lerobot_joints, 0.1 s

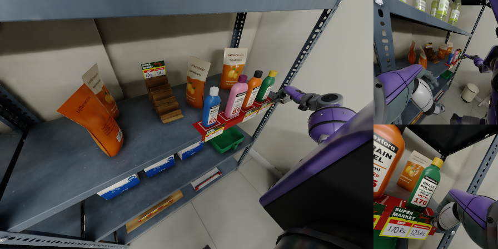R joints 26 51 55 55 85 -52 -52, 402 -748 12, 57 -8 -82, 75 -36 56, 0, tips 15 39 124, 17 53 125, 7 44 66, -10 42 59. L joints 96 118 -62 125 156 -74 -17, 241 281 214, -41 -58 -71, -82 58 0, 46, tips 15 -16 124, 23 -78 126, 6 -77 125, -10 -40 66. Torso joints 428. Base. Head -31 44. Camera 157 -42 389, 61 -37 -70, -52 -85 0
{"right_j1.pos": 25.6, "right_j2.pos": 51.1, "right_j3.pos": 54.8, "right_j4.pos": 55.4, "right_j5.pos": 85.2, "right_j6.pos": -51.6, "right_j7.pos": -52.2, "right_grip.pos": 0, "right_thumb_x.pos": 14.8, "right_thumb_y.pos": 39.3, "right_thumb_z.pos": 124.1, "right_index_x.pos": 16.6, "right_index_y.pos": 52.8, "right_index_z.pos": 125.0, "right_middle_x.pos": 6.6, "right_middle_y.pos": 43.9, "right_middle_z.pos": 66.2, "right_ring_x.pos": -10.0, "right_ring_y.pos": 41.7, "right_ring_z.pos": 58.7, "left_j1.pos": 96.0, "left_j2.pos": 118.2, "left_j3.pos": -62.3, "left_j4.pos": 124.9, "left_j5.pos": 156.4, "left_j6.pos": -74.3, "left_j7.pos": -17.0, "left_grip.pos": 48, "left_thumb_x.pos": 14.9, "left_thumb_y.pos": -16.2, "left_thumb_z.pos": 124.3, "left_index_x.pos": 23.2, "left_index_y.pos": -77.5, "left_index_z.pos": 125.9, "left_middle_x.pos": 5.7, "left_middle_y.pos": -77.4, "left_middle_z.pos": 125.1, "left_ring_x.pos": -10.0, "left_ring_y.pos": -40.4, "left_ring_z.pos": 66.2, "t1.pos": 427.6, "forward.pos": 0.0, "left.pos": 0.0, "turn_left.pos": 0.0, "pan.pos": -31.5, "tilt.pos": 44.3}

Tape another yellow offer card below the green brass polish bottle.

{"right_j1.pos": 25.9, "right_j2.pos": 51.1, "right_j3.pos": 54.6, "right_j4.pos": 55.0, "right_j5.pos": 85.3, "right_j6.pos": -51.5, "right_j7.pos": -52.6, "right_grip.pos": 0, "right_thumb_x.pos": 16.8, "right_thumb_y.pos": 46.8, "right_thumb_z.pos": 122.1, "right_index_x.pos": 17.5, "right_index_y.pos": 46.6, "right_index_z.pos": 123.0, "right_middle_x.pos": 6.6, "right_middle_y.pos": 45.2, "right_middle_z.pos": 62.8, "right_ring_x.pos": -10.0, "right_ring_y.pos": 42.6, "right_ring_z.pos": 56.8, "left_j1.pos": 96.0, "left_j2.pos": 118.1, "left_j3.pos": -62.2, "left_j4.pos": 124.9, "left_j5.pos": 156.4, "left_j6.pos": -74.3, "left_j7.pos": -16.8, "left_grip.pos": 48, "left_thumb_x.pos": 15.0, "left_thumb_y.pos": -15.9, "left_thumb_z.pos": 124.3, "left_index_x.pos": 23.6, "left_index_y.pos": -78.1, "left_index_z.pos": 125.7, "left_middle_x.pos": 5.7, "left_middle_y.pos": -77.1, "left_middle_z.pos": 125.1, "left_ring_x.pos": -10.0, "left_ring_y.pos": -40.4, "left_ring_z.pos": 66.3, "t1.pos": 427.5, "forward.pos": 0.0, "left.pos": 0.0, "turn_left.pos": 0.0, "pan.pos": -31.4, "tilt.pos": 44.3}
